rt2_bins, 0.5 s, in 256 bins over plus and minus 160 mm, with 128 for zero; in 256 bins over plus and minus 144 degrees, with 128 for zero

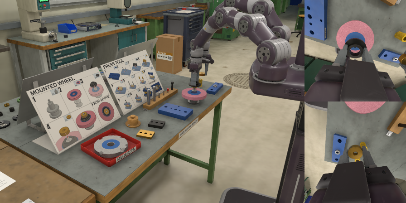R 474 -289 133, 0 0 -100, 93 37 0, 43. L 466 -115 133, 0 1 -100, 2 -100 -1, 47. Base. Camera 41 1392 711, 39 -82 -42, -91 -42 0

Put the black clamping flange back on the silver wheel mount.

0 128 128 128 128 128 143 165 128 129 120 128 128 128 154 128 128 128
